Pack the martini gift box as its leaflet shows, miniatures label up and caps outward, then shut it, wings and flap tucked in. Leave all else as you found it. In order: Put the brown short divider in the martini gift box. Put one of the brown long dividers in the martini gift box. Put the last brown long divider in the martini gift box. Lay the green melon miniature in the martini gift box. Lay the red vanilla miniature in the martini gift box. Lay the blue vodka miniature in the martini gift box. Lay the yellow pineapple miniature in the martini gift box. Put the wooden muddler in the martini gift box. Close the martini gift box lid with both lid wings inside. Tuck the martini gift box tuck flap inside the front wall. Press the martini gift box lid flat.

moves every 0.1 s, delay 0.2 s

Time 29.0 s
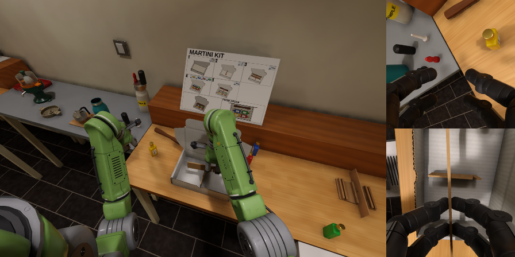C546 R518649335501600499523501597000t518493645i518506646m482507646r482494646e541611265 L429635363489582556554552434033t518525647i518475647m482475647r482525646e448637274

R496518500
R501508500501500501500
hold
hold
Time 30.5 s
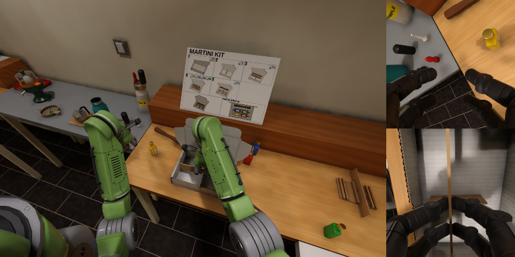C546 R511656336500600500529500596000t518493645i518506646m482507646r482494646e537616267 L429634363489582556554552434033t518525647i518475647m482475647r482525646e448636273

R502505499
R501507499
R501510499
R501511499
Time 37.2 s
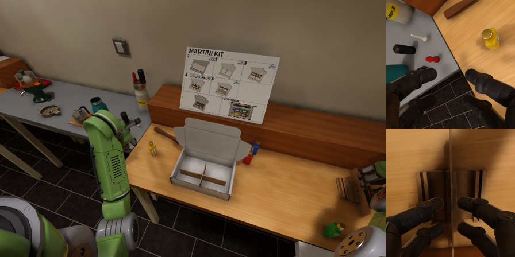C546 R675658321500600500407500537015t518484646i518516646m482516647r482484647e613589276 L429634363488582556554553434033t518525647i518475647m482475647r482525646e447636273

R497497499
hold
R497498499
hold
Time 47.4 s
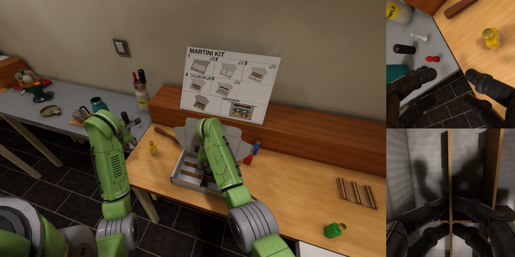C546 R515668347501600500471500404000t518493646i518509646m482508646r482492646e537616274 L429634363488582556554553434033t518525647i518475647m482475647r482525646e448635273

R501497499t500495500i500505500m500505500r500495500
R500492497t500494500i500506500m500507500r500493500
R499485494
R497473491t500497500
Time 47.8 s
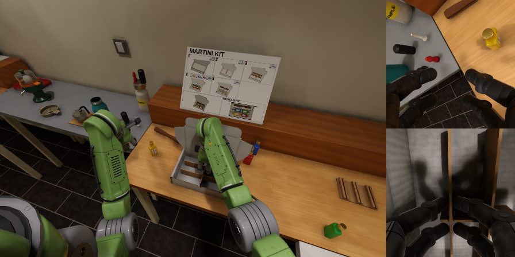C546 R515667347501600500471500404007t518489646i518512646m482511646r482489646e537616274 L429634363488582556554553434033t518525647i518475647m482475647r482525646e448635273

R497464489
R497467490t500499500
R499477492
R500488496
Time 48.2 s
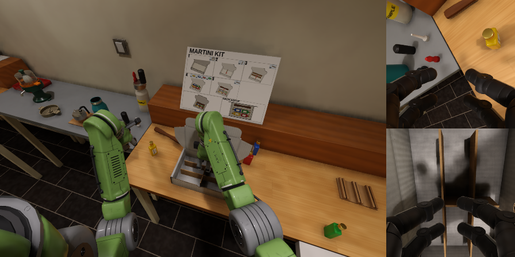C546 R514656344501600501471501404015t518485646i518516646m482516646r482484647e537612272 L429634363488582556554553434033t518525647i518475647m482475647r482525646e448635273

R500495498
hold
hold
R501499499e500498502 Le500499500
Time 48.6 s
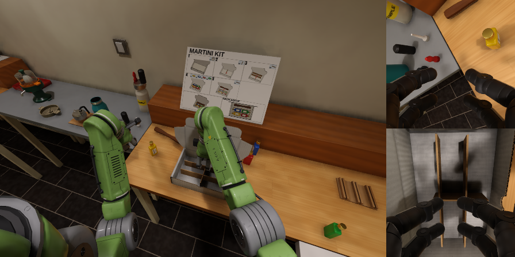C546 R513652343501600500471500404015t518484646i518516646m482516646r482484647e537609272 L429634363488582556554553434033t518525647i518475647m482475647r482525646e448635273

R501495499e500494501 L501494498e500495500
R501487499e500487501 L501487499e499489502
R501479499e500482502 L501479499e499483505
R501479498e500481502 L501478499e499482504
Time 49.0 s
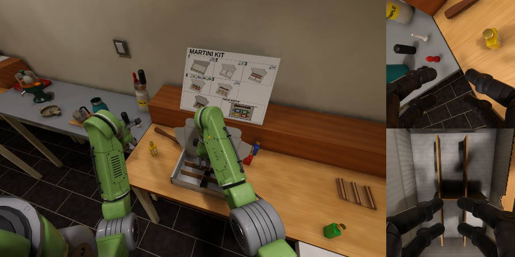C546 R513652343501600500471500404015t518484646i518516646m482516646r482484647e537609272 L429634363488582556554553434033t518525647i518475647m482475647r482525646e448636273

R501482498e500483502 L500481499e499483502
R501484499e500484502 L500483499e500484500
R501484499e500484502 L501483498e500484500
R501484499e500484501 L501483498e500484500
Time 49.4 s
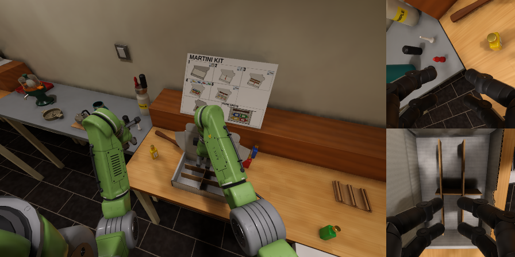C546 R513650343501600500471500404015t518484646i518516646m482516646r482484647e537609272 L429633363488582556554553434033t518525647i518475647m482475647r482525646e448636274

R501487498e500486501 L501487499e501485498
Re500491501 Le501490497
hold
hold
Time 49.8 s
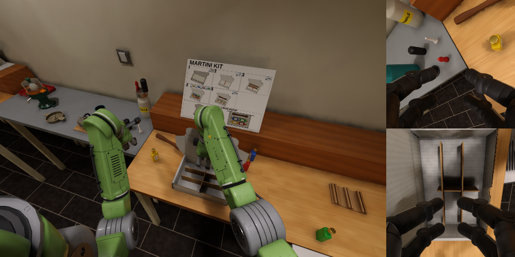C546 R513651343501600500471500404015t518484646i518516646m482516646r482484647e537609272 L429634363488582556554553434033t518525647i518475647m482475647r482525646e448636273

hold
hold
B500502498
B501511489
R500499499 B502524475
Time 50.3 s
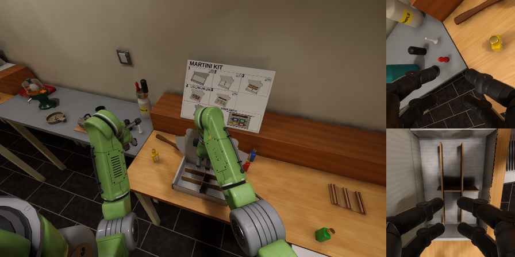C546 R513652342501600500471500404015t518484646i518516646m482516646r482484647e537609272 L429634363488582556554553434033t518525647i518475647m482475647r482525646e448636273

B503536462
B503541457
B503539459
B502530469
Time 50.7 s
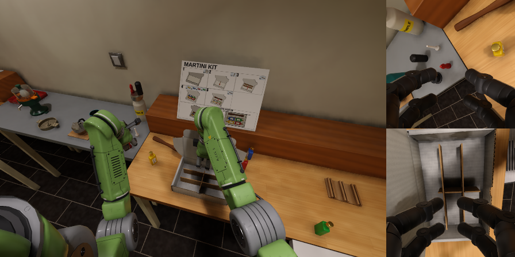C546 R512652343500600500471500404015t518484646i518516646m482516646r482484647e534609273 L428634363488582556553553434033t518525647i518475647m482475647r482525646e445636274

B501516484
hold
hold
hold
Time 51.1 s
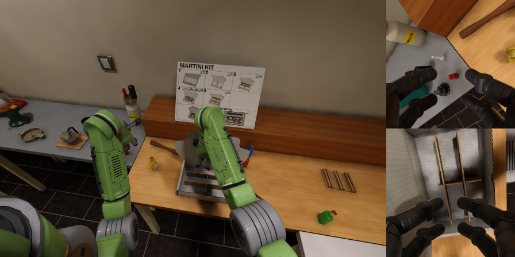C546 R515652342502600500471500404015t518484646i518516646m482516646r482484647e541608271 L431635362489582556554552434033t518525647i518475647m482475647r482525646e452635272

hold
hold
hold
hold
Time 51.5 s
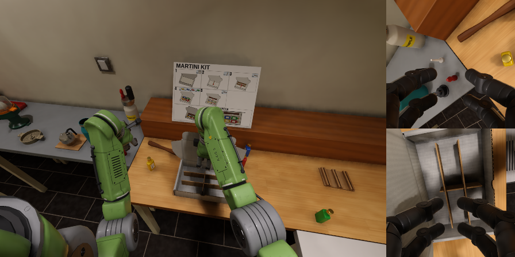C546 R513652343500600500471500404015t518484646i518516646m482516646r482484647e535609272 L429634363488582556553553434033t518525647i518475647m482475647r482525646e446636273

hold
hold
hold
R509499495t500495500i500505500m500505500r500495500
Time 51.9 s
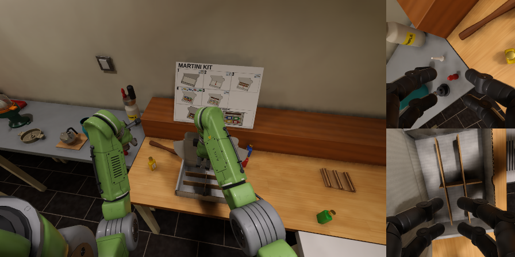C546 R513652342501600500471500404015t518484646i518516646m482516646r482484647e538608272 L429634363488582556554553434033t518525647i518475647m482475647r482525646e449636273

R519500492501500501500t500491500i500509500m500509500r500491500
R534501487501500503500
R546501482501501504500
R553500479501501504500
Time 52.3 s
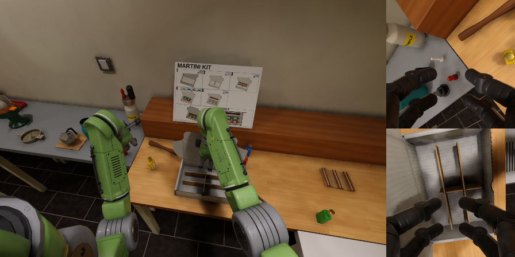C546 R517652341500600501471501404023t518480646i518519646m482520646r482481647e539609269 L429634363488582556554553434033t518525647i518475647m482475647r482525646e448636273

R555501479501500504500
R554501480501500503500
R554501480501501503500
R554501480501501503500e515503482
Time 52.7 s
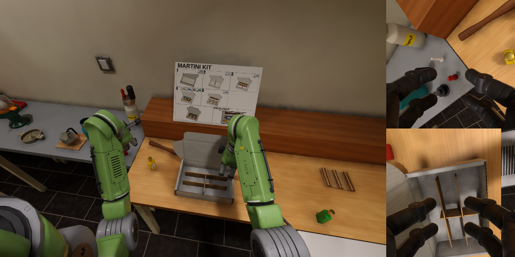C546 R537652334494600503470501404033t518475646i518525647m482525647r482475647e548613259 L429634363488582556554553434033t518525647i518475647m482475647r482525646e448636273

R553501480500501503500e513505486
R554501480500501503500e513504490
R554501480501500503500e513500493 L500499499
R554502479501500504500e513499495
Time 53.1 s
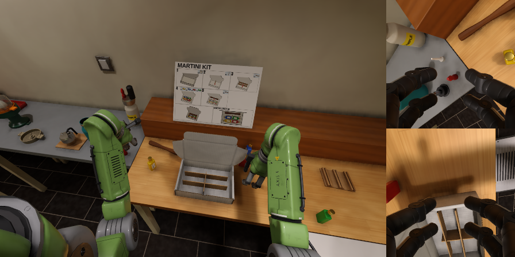C546 R559652326488599505469501405033t518475646i518525647m482525647r482475647e555614251 L429634363488582556554553434033t518525647i518475647m482475647r482525646e448635273

R554501479501501504500e514499498
R554501480501501503500e516497501
R554501480501501503500
R553502480501500503500
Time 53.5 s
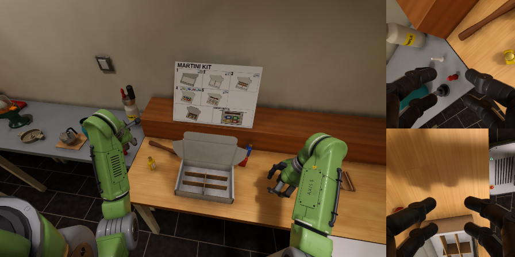C546 R582653318482598507468501405033t518475646i518525647m482525647r482475647e560614248 L429634363488582556554553434033t518525647i518475647m482475647r482525646e447635273

R553501480501500503500
R553500480501501503500
R552500479501501503500
R553501479501501503500
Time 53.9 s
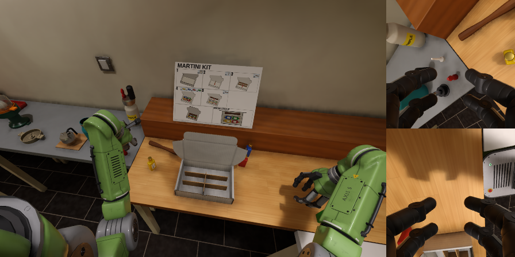C546 R602654311477597509468501405033t518475646i518525647m482525647r482475647e569611249 L429634363488582556554553434033t518525647i518475647m482475647r482525646e448636273

R553501480501500503500
R552504481501500503500
R548507482501501502500
R531513488501501501500
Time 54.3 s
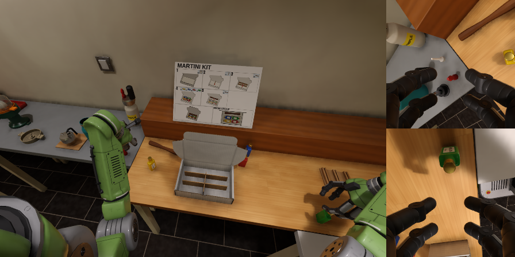C546 R626655302470595511467500406033t518475646i518525647m482525647r482475647e583606252 L429634363488582556554553434033t518525647i518475647m482475647r482525646e447636273

R513516494
R502511498
hold
hold
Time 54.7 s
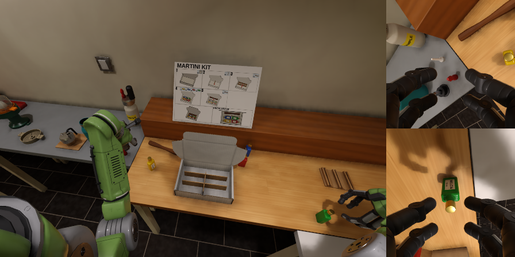C546 R640660297467594512466500406033t518475646i518525647m482525647r482475647e593606253 L429634363488582556554553434033t518525647i518475647m482475647r482525646e447636273

hold
hold
hold
R499499500
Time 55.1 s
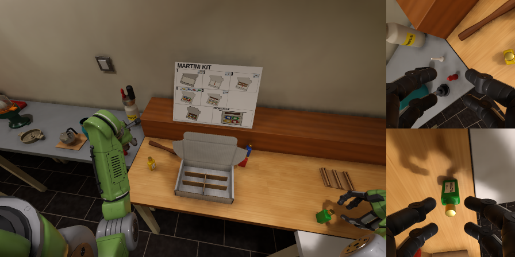C546 R641661297468594512466500406033t518475646i518525647m482525647r482475647e593607253 L429634363488582556554553434033t518525647i518475647m482475647r482525646e447636273

R498499500
hold
hold
hold
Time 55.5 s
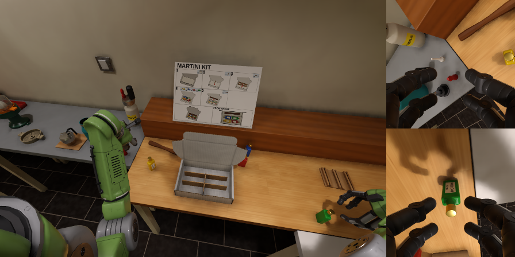C546 R640661297468594512466500406033t518475646i518525647m482525647r482475647e593607253 L429634363488582556554553434033t518525647i518475647m482475647r482525646e447636273

R497505500500499500500
R495512501
R493519502500498500500
R493522502500498500500
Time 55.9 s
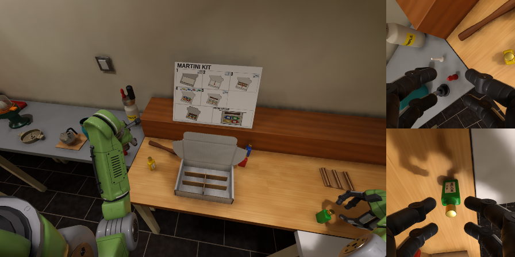C546 R640662297468594512467500406033t518475646i518525647m482525647r482475647e593607253 L429634363488582556554553434033t518525647i518475647m482475647r482525646e447636273

R494519501500498500500
R497513500
R498506499
hold
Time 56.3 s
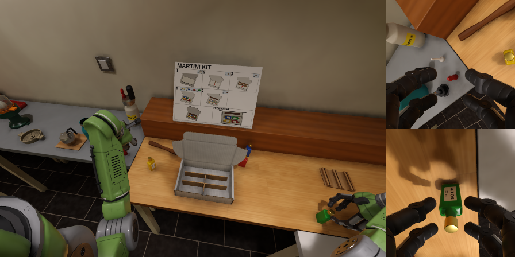C546 R637670298467594510469500405033t518475646i518525647m482525647r482475647e591612253 L429634363488582556554553434033t518525647i518475647m482475647r482525646e447636273

hold
hold
Rt500504500i500495500m500495500r500505500
hold
Rt500504500m500495500r500505500
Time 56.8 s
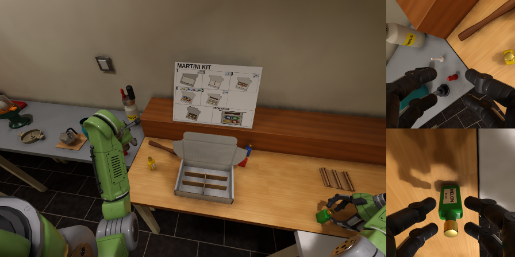C546 R637672298467594510469500405033t518475646i518525647m482525647r482475647e591613253 L429634363488582556554553434033t518525647i518475647m482475647r482525646e447636273

Rt500504500i500495500m500495500r500505500
Rt500504500i500495500m500495500r500505500
Rt500504500i500495500m500495500r500505500
Rt500504500i500495500m500495500r500505500
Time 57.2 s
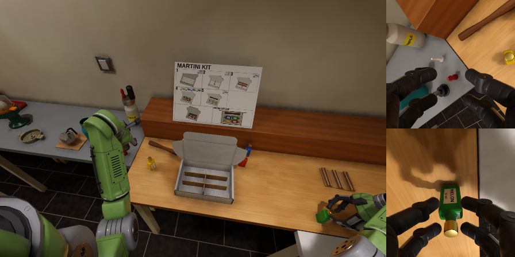C546 R637672298467594510469500405023t518480646i518520647m482520647r482481647e591613253 L429634363488582556554553434033t518525647i518475647m482475647r482525646e447636273

Rt500504500i500495500m500495500r500505500
Rt500504500i500495500m500500499r500500499
Rt500504500i500495500m500500499r500500499
Rt500504500i500495500
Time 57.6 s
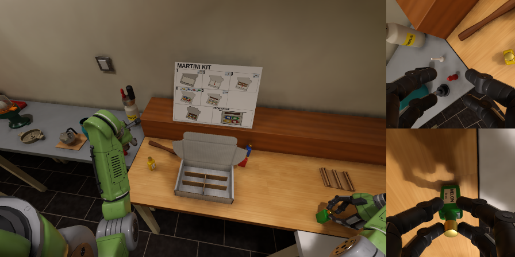C546 R637672298467594510469500405012t518485646i518514647m482516647r482484647e591613253 L429634363488582556554553434033t518525647i518475647m482475647r482525646e447636273

Rt500504500i500495500
Rt500504500i500495500m500500501
Rt500504500i500496500m500500501
Rt500504500m500500501
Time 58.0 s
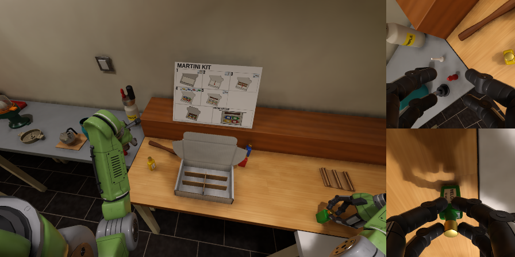C546 R637672298467594510469500405002t518490646i518508647m482516646r482484646e591613253 L429634363488582556554553434033t518525647i518475647m482475647r482525646e447636273

Rt500501499i500496498m500496498r500503499
Rt500505497i500490495m500489496r500510497
Rt500502498i500494497m500494497r500505498
R500495499500501500500t500502499
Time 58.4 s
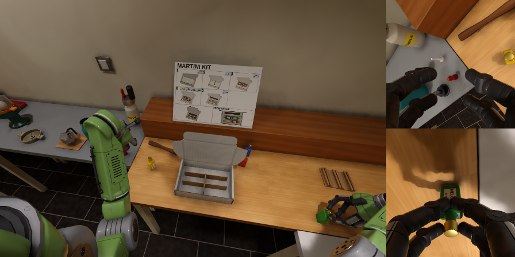C546 R637672298467594510469500405000t518493647i518506647m482516647r482484646e591613253 L429634363488582556554553434033t518525647i518475647m482475647r482525646e447636273

R499488499500503500500r500504499
R498480498500508500500m500496499
R497474497500514500500
R494469497500518500500
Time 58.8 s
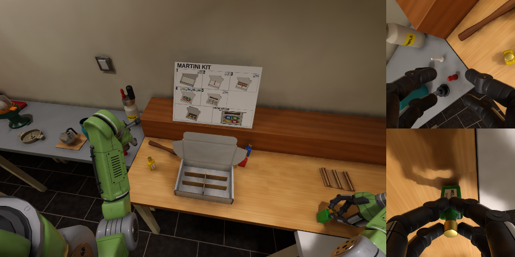C546 R637669298468594511466500406000t518492646i518505646m482515646r482484646e591612253 L429634363488582556554553434033t518525647i518475647m482475647r482525646e447636273

R489469498500519500500
R482473501500520501500
R476478504500520501500
R472484506500519501500t500502499i500496498
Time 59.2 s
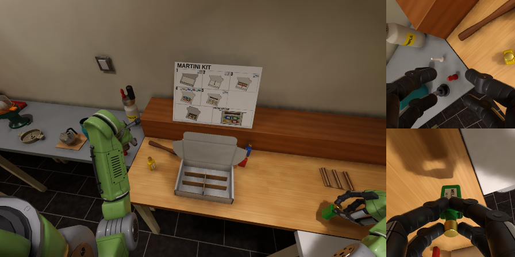C546 R635658298472594519446500416000t518492646i518505646m482515646r482485646e586611249 L429634363488582556554553434033t518525647i518475647m482475647r482525646e447636273

R469489506500519501500e474510491
R468492507500519501500
R467494507500519501500
R467495508500519501500
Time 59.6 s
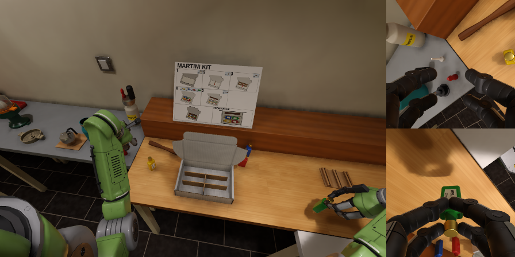C546 R625651300478594526424500435000t518492646i518505646m482515646r482485646e576615245 L429634363488582556554553434033t518525647i518475647m482475647r482525646e447636273

R467495508500519501500
R467495508500519501500
R467495508500519501500
R467495508501520501500
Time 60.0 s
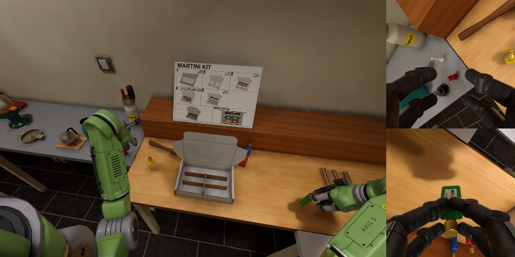C546 R610648304488594531407500462000t518492646i518505646m482515646r482485646e565622241 L429634363488582556554553434033t518525647i518475647m482475647r482525646e447635273

R467495508501520501500
R466495509500519501500i500497498
R467494510500519501500
R467495510500519501500
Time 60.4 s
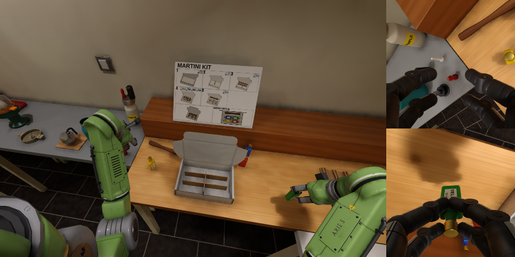C546 R596646308497594534400500491000t518492646i518505646m482515646r482485646e557628237 L429634363488582556554553434033t518525647i518475647m482475647r482525646e448635273

R467496510500520501500
R467496510500520501500
R467497510500519501500
R467498510501519500500e496497502
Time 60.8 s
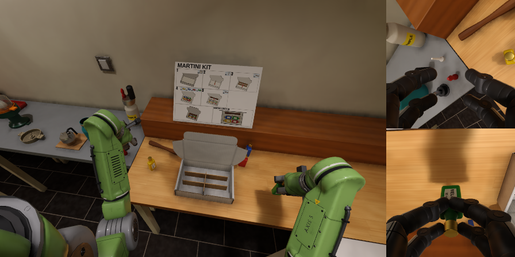C546 R584645312506594534401500516000t518492646i518505646m482515646r482485646e554631235 L429634363488582556554553434033t518525647i518475647m482475647r482525646e448635273

R467500511501519500500e497495504
R467501511500519501500e497494507 Le500500499
R468503511500520501500
R468503512501520501500
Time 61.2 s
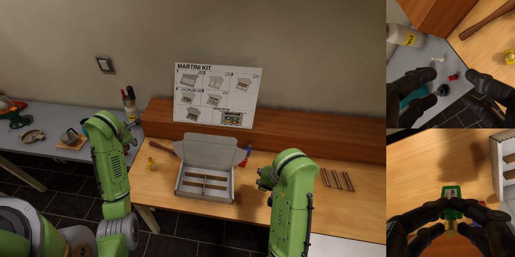C546 R568646318517594530411501546000t518492646i518505646m482515646r482485646e552632236 L429635363488582556554553434033t518525647i518475647m482475647r482525646e448636273

R468503512501519501500
R468503512500519501500
R468504511500519501500
R468504512500519500500
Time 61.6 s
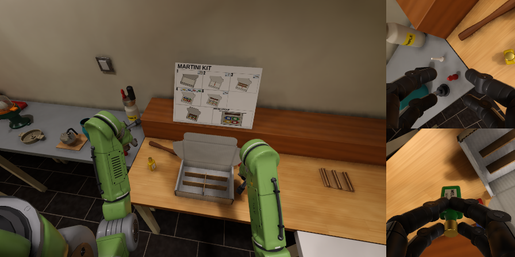C546 R555647323524594525428500570000t518492646i518505646m482515646r482485646e550630242 L429635363488582556554553434033t518525647i518475647m482475647r482525646e448636273

R469503512501519500500
R469503512501519501500i500495498
R470503512501519501500
R470503512500519501500
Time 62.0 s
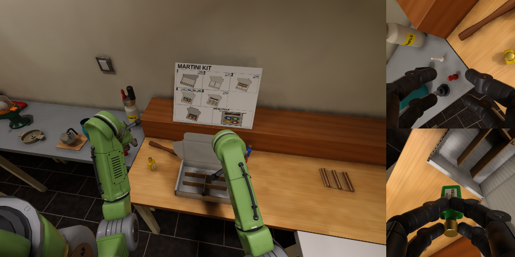C546 R542649328531594517451500587000t518492646i518505646m482515646r482485646e545626251 L429635363488582556554553434033t518525647i518475647m482475647r482525646e448636273

R470503513500519501500
R471504513501519501500i500496498
R471504513501520501500
R472506512501519501500
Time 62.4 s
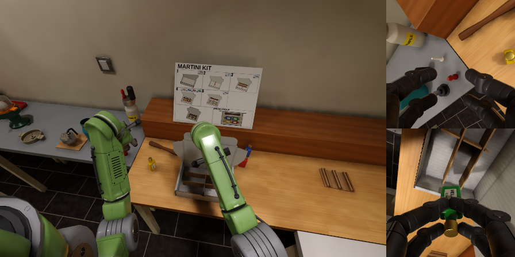C546 R529651334534594507478501598000t518492646i518505646m482515646r482485646e538618261 L429635363488582556554553434033t518525647i518475647m482475647r482525646e448636273

R474509512501518501500
R480512509501516501500i500496499
R489512505501511501500
R496510501500506501500
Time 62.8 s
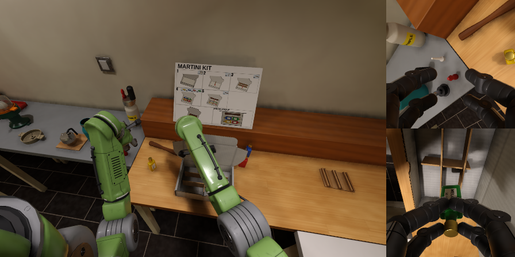C546 R517655339535594498506500600000t518492646i518505646m482515646r482485646e530612272 L429635363488582556554553434033t518525647i518475647m482475647r482525646e448636273

hold
R501500499501500501500
hold
hold
